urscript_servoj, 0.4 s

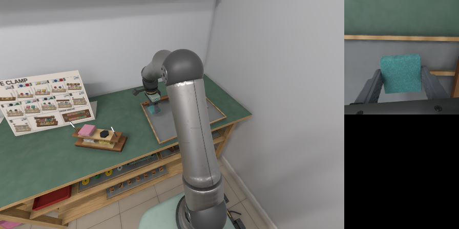R joints 6 31 6 92 -4 57 -97, 590 -13 847, 0 0 -100, 99 14 0, 57. Torso joints 381. Base. Camera 7 118 1394, 64 -28 -72, -39 -92 0
servoj([0.1049, 0.5449, 0.1126, 1.6101, -0.0688, 0.9914, -1.6847])
rq_move(123)
set_torso([0.381])
set_base([0.000, 0.000, 0.0000])

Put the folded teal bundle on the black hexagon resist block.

servoj([0.0108, 0.4802, 0.1051, 1.6286, -0.0550, 1.0357, -1.4885])
rq_move(141)
